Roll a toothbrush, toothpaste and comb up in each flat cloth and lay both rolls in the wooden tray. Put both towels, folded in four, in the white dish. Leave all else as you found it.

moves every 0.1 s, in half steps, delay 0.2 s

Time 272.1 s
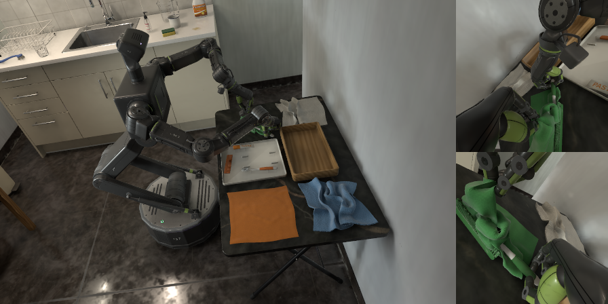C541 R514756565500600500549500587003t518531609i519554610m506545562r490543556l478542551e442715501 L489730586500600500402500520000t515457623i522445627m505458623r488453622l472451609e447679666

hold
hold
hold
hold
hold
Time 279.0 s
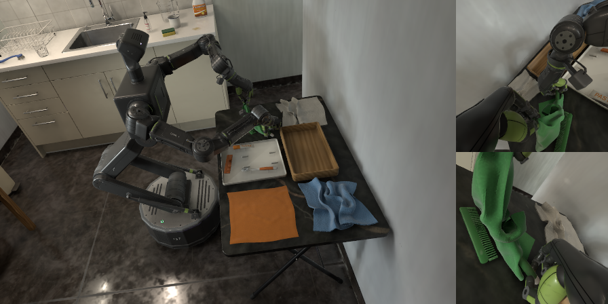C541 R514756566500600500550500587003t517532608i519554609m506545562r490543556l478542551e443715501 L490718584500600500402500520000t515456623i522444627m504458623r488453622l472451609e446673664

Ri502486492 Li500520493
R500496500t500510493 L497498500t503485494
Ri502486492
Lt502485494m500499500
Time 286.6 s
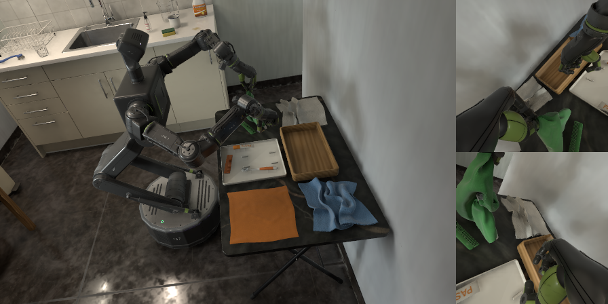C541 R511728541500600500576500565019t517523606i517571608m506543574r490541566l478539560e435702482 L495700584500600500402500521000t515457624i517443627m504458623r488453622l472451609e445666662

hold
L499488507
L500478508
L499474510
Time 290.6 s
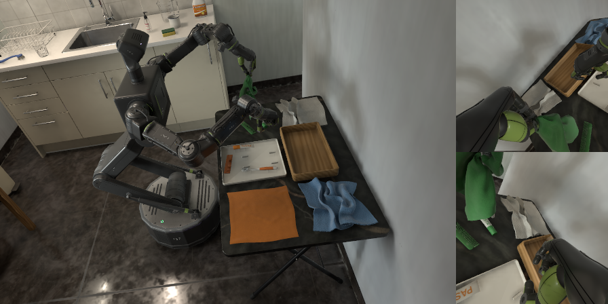C541 R511728541500600500576500565019t517523606i517571608m506543574r490541566l478539560e435701482 L496683591500600500402500521000t515457624i517443627m504458623r488453622l472451609e442658663

hold
hold
hold
hold
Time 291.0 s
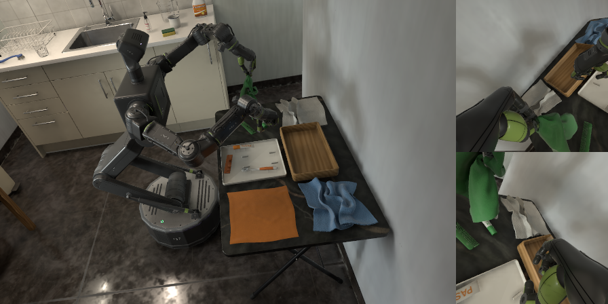C541 R511728541500600500576500565019t517523606i517571608m506543574r490541566l478539560e435701482 L496683591500600500402500521000t515457624i517443627m504458623r488453622l472451609e442658663

hold
hold
hold
hold
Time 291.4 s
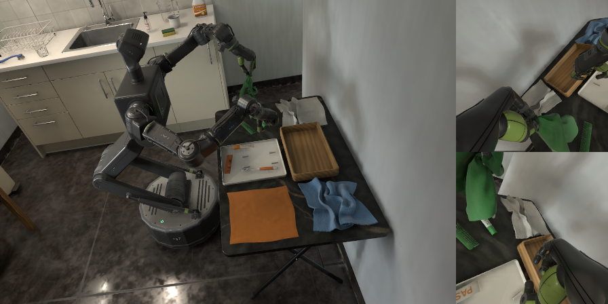C541 R511728541500600500576500565019t517523606i517571608m506543574r490541566l478539560e435701482 L496683591500600500402500521000t515457624i517443627m504458623r488453622l472451609e442658663

hold
hold
hold
hold
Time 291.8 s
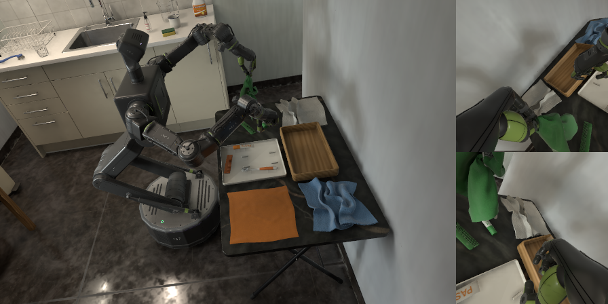C541 R511728541500600500576500565019t517523606i517571608m506543574r490541566l478539560e435701482 L496683591500600500402500521000t515457624i517443627m504458623r488453622l472451609e442658663

hold
hold
hold
hold
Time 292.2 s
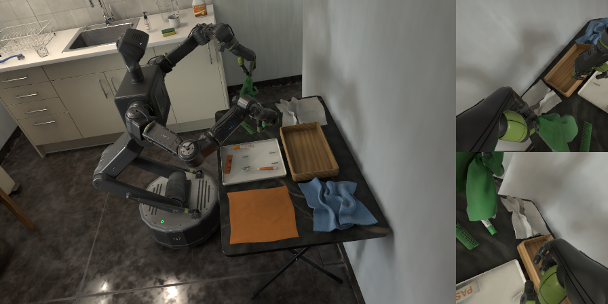C541 R511728541500600500576500565019t517523606i517571608m506543574r490541566l478539560e435701482 L496683591500600500402500521000t515457624i517443627m504458623r488453622l472451609e442658663

hold
hold
hold
hold
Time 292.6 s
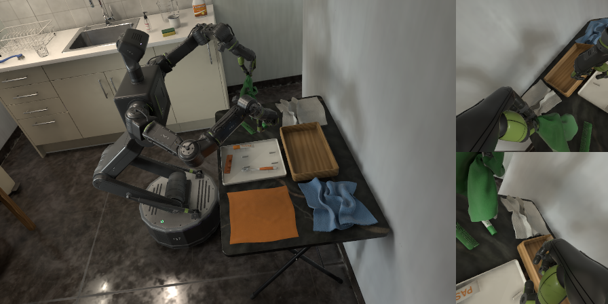C541 R511728541500600500576500565019t517523606i517571608m506543574r490541566l478539560e435701482 L496683591500600500402500521000t515457624i517443627m504458623r488453622l472451609e442658663

hold
hold
hold
hold
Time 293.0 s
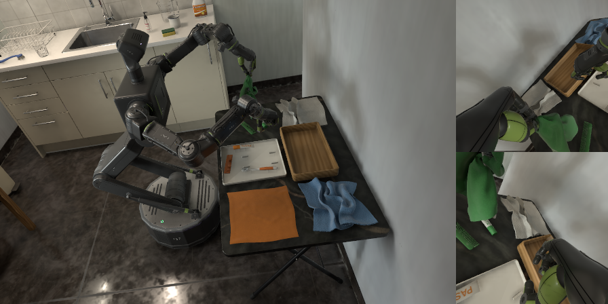C541 R511728541500600500576500565019t517523606i517571608m506543574r490541566l478539560e435701482 L496683591500600500402500521000t515457624i517443627m504458623r488453622l472451609e442658663

hold
hold
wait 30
Rt500499500i500501500 L482496516500502500500
L466496531500504500500
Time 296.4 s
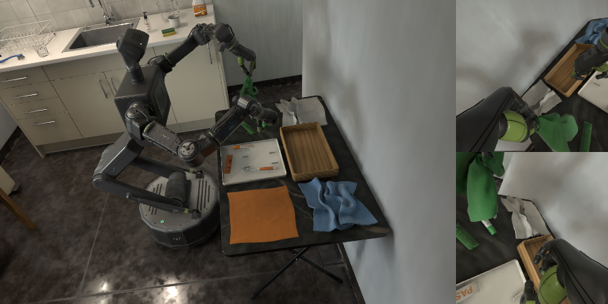C541 R511728541500600500576500565019t517523606i517571608m506543574r490541566l478539560e435701482 L496683591500600500402500521000t515457624i517443627m504458623r488453622l472451609e442658663

L462496538499504499500
L463498536500504500500
L463498536501504501500
R499498504 L463498534500506500500
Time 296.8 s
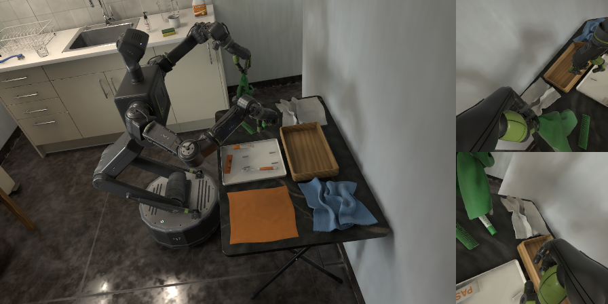C541 R511728541500600500576500565020t517523606i517572608m506543574r490541566l478539560e435701482 L489683598500600500403500523000t515457624i517443627m504458623r488453622l472451609e439659672

R498502517500508500500 L463498534e477502542
R495508537500516500500 L463498536500504500500
R493516562500520500500 L463496536501504501500
R491522582500520500500 L461498535500506503500
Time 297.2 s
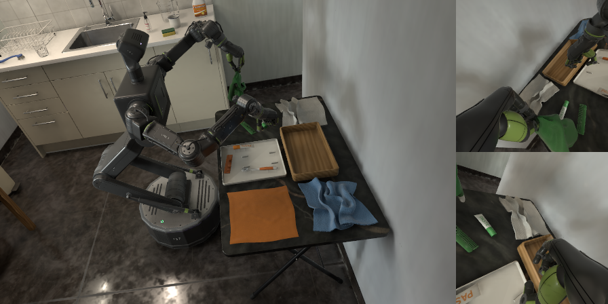C541 R511729545500600500580500560020t517523606i517572608m506543574r490541566l478539560e436702483 L481683605501600500404501527000t515457624i517443627m504458623r488453622l472451609e434660681

R491526594500520500500 L463498534
R493530598499520499500 L463498534500504500500
R494530588499518499500 L463496534500504500500
R494530574500518500500 L461496535500506500500
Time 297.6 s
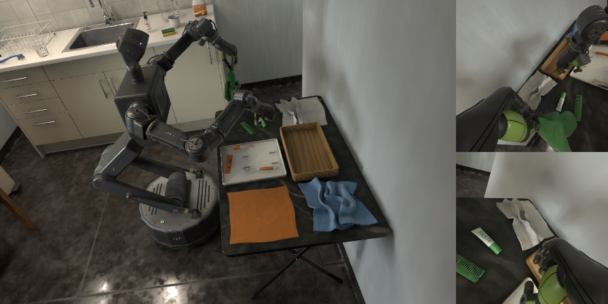C541 R510735564500600500588500547020t517523606i517572608m506543574r490541566l478539560e442705494 L473683613500600500405500530000t515457624i517443627m504458623r488453622l472451609e429662689

R497530555 L463498534
R497530544 L466498531501504501500
R498530534 L478496518
R498532531
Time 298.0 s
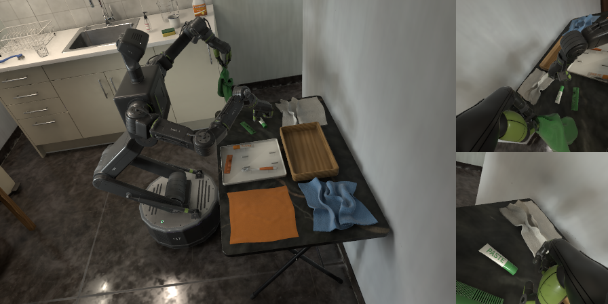C541 R509742578500600500592500540020t517523606i517572608m506543574r490541566l478539560e446708504 L466683620500600500406500533000t515457624i517443627m504458623r488453622l472451609e423664696

R499534524
R499532518
R499520510
hold
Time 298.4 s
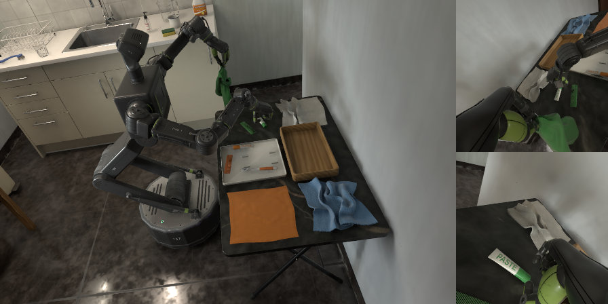C541 R509750584500600500592500540020t517523606i517572608m506543574r490541566l478539560e446712508 L465683621500600501406500534000t515457624i517443627m504458623r488453622l472451609e422664697

hold
hold
hold
hold
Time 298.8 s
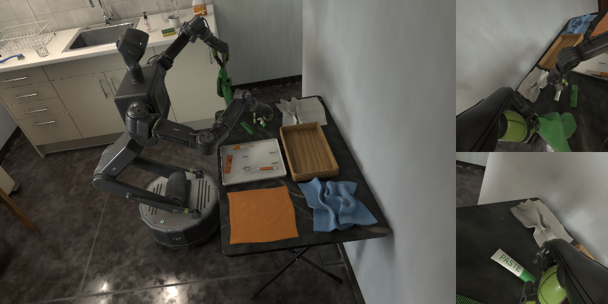C541 R509750584500600500592500540020t517523606i517572608m506543574r490541566l478539560e446713509 L465683621500600501406500534000t515457624i517443627m504458623r488453622l472451609e422664697

R498496496 L498498496
hold
hold
R499498499
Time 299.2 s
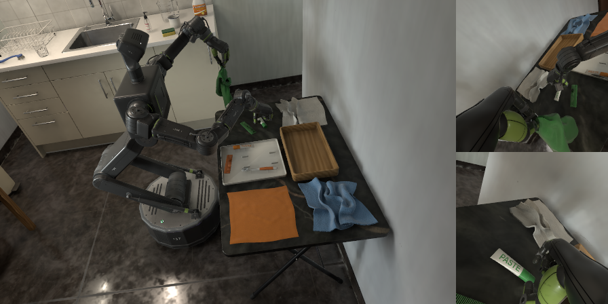C541 R509750584500600500592500540020t517523606i517572608m506543574r490541566l478539560e446712509 L465683621500600501406500534000t515457624i517443627m504458623r488453622l472451609e422664697

hold
hold
hold
hold
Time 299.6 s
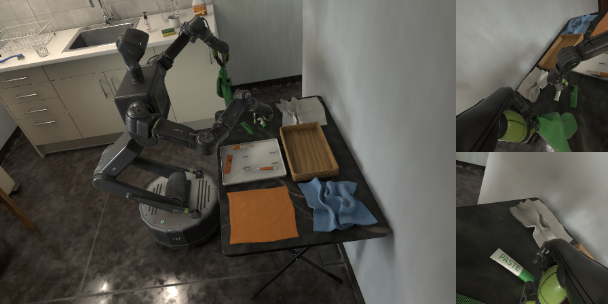C541 R509750584500600500592500540020t517523606i517572608m506543574r490541566l478539560e446713509 L465683621500600501406500534000t515457624i517443627m504458623r488453622l472451609e422664697

hold
hold
hold
hold
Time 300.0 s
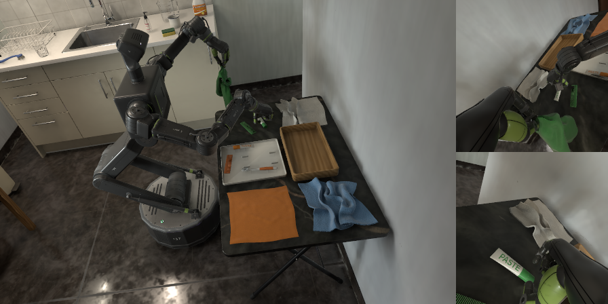C541 R509750584500600500592500540020t517523606i517572608m506543574r490541566l478539560e446713509 L465683621500600501406500534000t515457624i517443627m504458623r488453622l472451609e422664697

hold
hold
hold
hold
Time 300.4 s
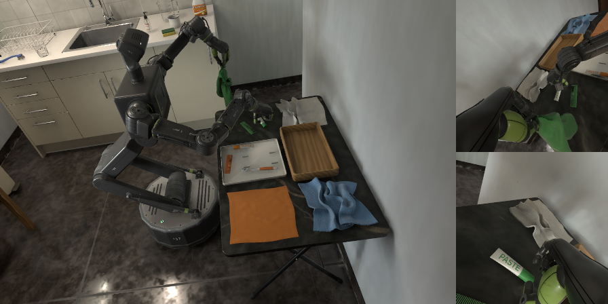C541 R509750584500600500592500540020t517523606i517572608m506543574r490541566l478539560e446713509 L465683621500600501406500534000t515457624i517443627m504458623r488453622l472451609e422664697

hold
hold
hold
hold
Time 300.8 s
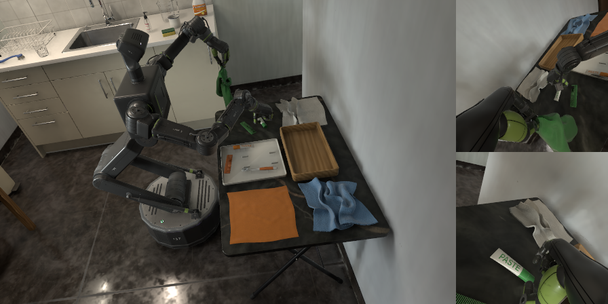C541 R509750584500600500592500540020t517523606i517572608m506543574r490541566l478539560e446713509 L465683621500600501406500534000t515457624i517443627m504458623r488453622l472451609e422664697

hold
hold
hold
hold
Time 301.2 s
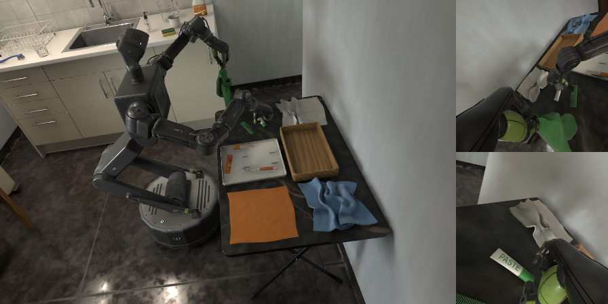C541 R509750584500600500592500540020t517523606i517572608m506543574r490541566l478539560e446713509 L465683621500600501406500534000t515457624i517443627m504458623r488453622l472451609e422664697

hold
hold
hold
hold
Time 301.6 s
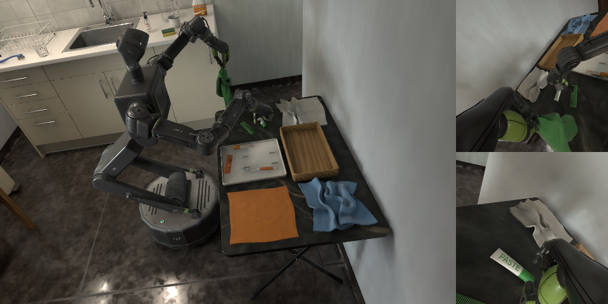C541 R509750584500600500592500540020t517523606i517572608m506543574r490541566l478539560e446713509 L465683621500600501406500534000t515457624i517443627m504458623r488453622l472451609e422664697

hold
hold
hold
hold
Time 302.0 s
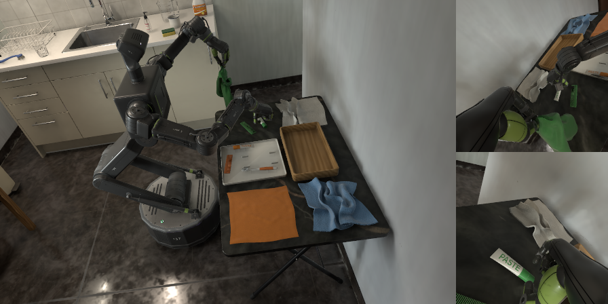C541 R509750584500600500592500540020t517523606i517572608m506543574r490541566l478539560e446713509 L465683621500600501406500534000t515457624i517443627m504458623r488453622l472451609e422664697

hold
hold
hold
hold
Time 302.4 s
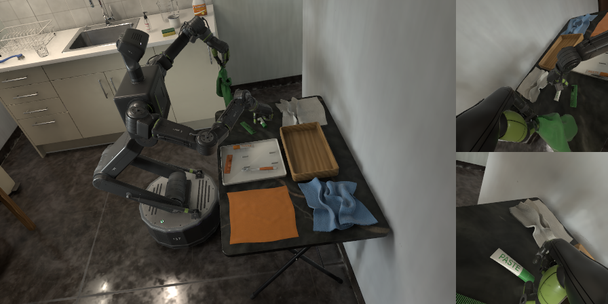C541 R509750584500600500592500540020t517523606i517572608m506543574r490541566l478539560e446713509 L465683621500600501406500534000t515457624i517443627m504458623r488453622l472451609e422664697

hold
hold
hold
hold
hold
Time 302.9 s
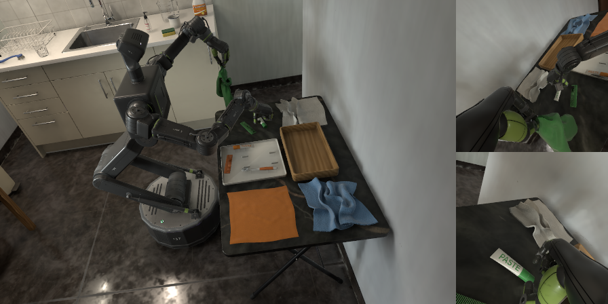C541 R509750584500600500592500540020t517523606i517572608m506543574r490541566l478539560e446713509 L465683621500600501406500534000t515457624i517443627m504458623r488453622l472451609e422664697

hold
hold
hold
hold
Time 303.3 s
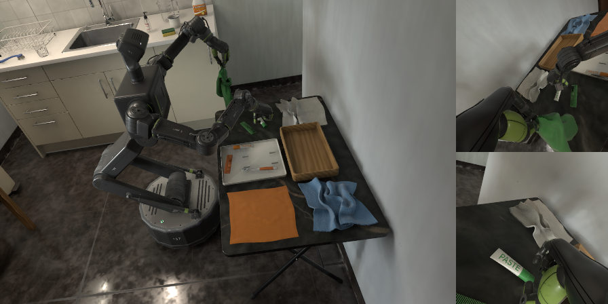C541 R509750584500600500592500540020t517523606i517572608m506543574r490541566l478539560e446713509 L465683621500600501406500534000t515457624i517443627m504458623r488453622l472451609e422664697

hold
hold
hold
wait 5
R499508499500502500500e500498500
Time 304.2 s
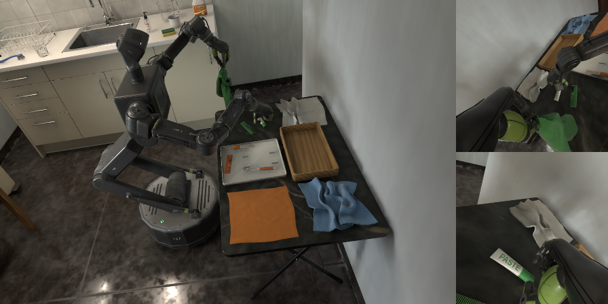C541 R509750584500600500592500540020t517523606i517572608m506543574r490541566l478539560e446713509 L465683621500600501406500534000t515457624i517443627m504458623r488453622l472451609e422664697

R499516499500504500500
R500518497
R499520499500502500500
R499520499500504500500
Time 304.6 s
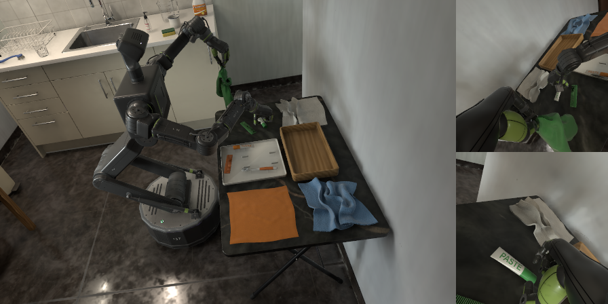C541 R509753584500600500592500538020t517523606i517572608m506543574r490541566l478539560e446713509 L465683621500600501406500534000t515457624i517443627m504458623r488453622l472451609e422664697

R499518499
R500510500501502499500
hold
R499498499
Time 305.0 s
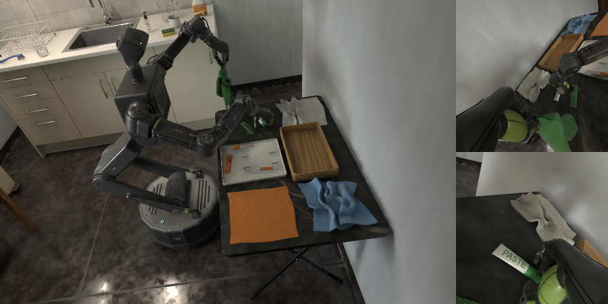C541 R510757584500600500593500536020t517523606i517572608m506543574r490541566l478539560e445715509 L465683621500600501406500534000t515457624i517443627m504458623r488453622l472451609e422664697

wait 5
Rt500505500i500495500
hold
Ri500495500
Ri501495500
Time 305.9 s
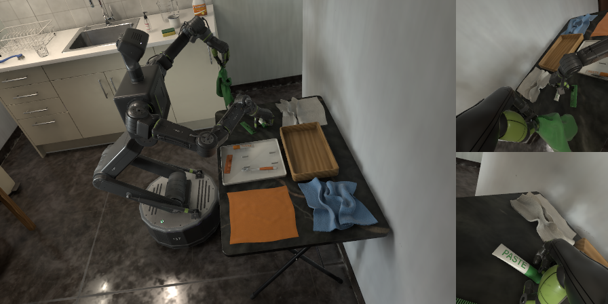C541 R510757584500600500593500536015t517526607i517568608m506543574r490541566l478539560e445715509 L465683621500600501406500534000t515457624i517443627m504458623r488453622l472451609e422664697

Ri501495500
Rt500497500i501495500
Rt500496500i500495500
Ri500495500
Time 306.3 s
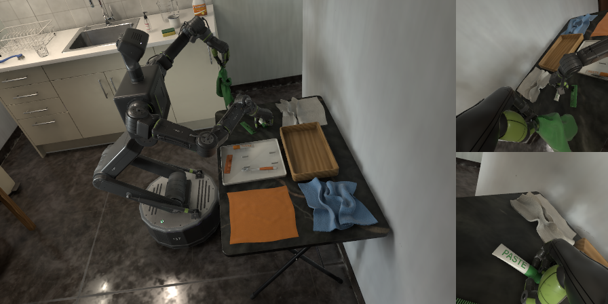C541 R510757584500600500593500536011t517527606i518563608m506543574r490541566l478539560e445715509 L465683621500600501406500534000t515457624i517443627m504458623r488453622l472451609e422664697

Ri500494500
Ri501494500
Ri501494500
Ri500499499
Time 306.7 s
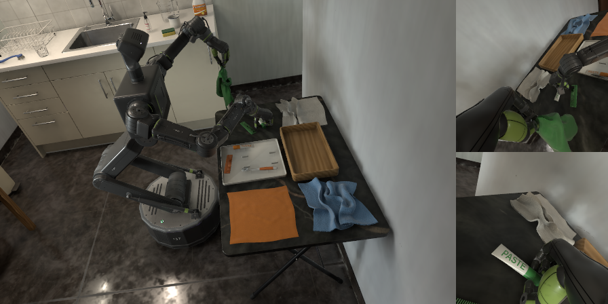C541 R510757584500600500593500536011t517524607i518557609m506543574r490541566l478539560e445715509 L465683621500600501406500534000t515457624i517443627m504458623r488453622l472451609e422664697

Rt500503499i500498498m500500499
Rt501506498i501496496m500500497r500500497l501500498
Rt501507498i501495497
Rm500500497l501500497
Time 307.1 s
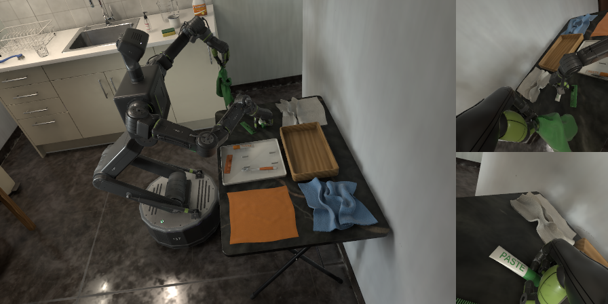C541 R510757584500600500593500536009t517526606i519555608m506543573r490541565l479539559e445715509 L465683621500600501406500534000t515457624i517443627m504458623r488453622l472451609e422664697

Rt500505498i501493497m500500497r500500497
Rm500500497l500500498
Rm500500497r499500497l500500498
hold
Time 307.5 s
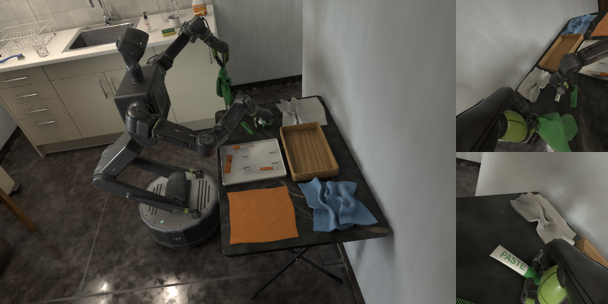C541 R510757584500600500593500536006t517528607i518557609m507543569r491540561l479539556e445715509 L465683621500600501406500534000t515457624i517443627m504458623r488453622l472451609e422664697

Rm500500497r500500497l500501498
hold
Rm500500497r500501497l500501498
hold
Rm500501498l500501498
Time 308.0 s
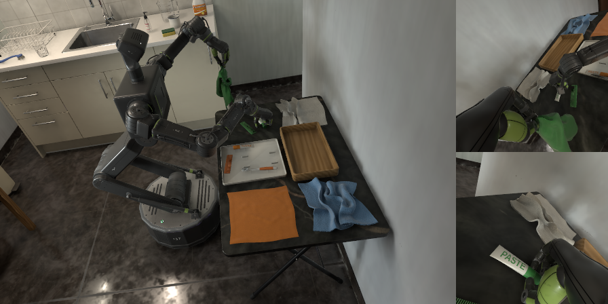C541 R510757584500600500593500536006t517529607i518557609m507543565r490541558l478541553e445715509 L465683621500600501406500534000t515457624i517443627m504458623r488453622l472451609e422664697

hold
Rm500501498r500501499
R499496499
R499488499
R500480500
R501480499
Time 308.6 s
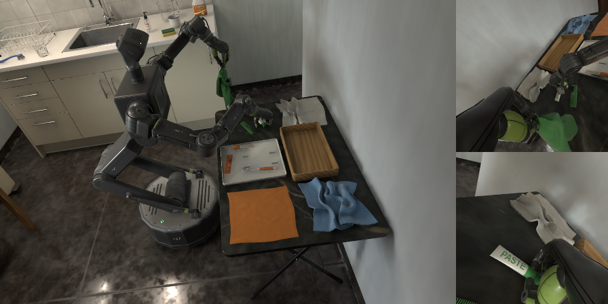C541 R510757584500600500593500536007t517529607i518557609m507545562r490542556l478542551e445715509 L465683621500600501406500534000t515457624i517443627m504458623r488453622l472451609e422664697

R503484497500504500500
R510490493500514500500
R519496488500520500500
R528498479500524500500
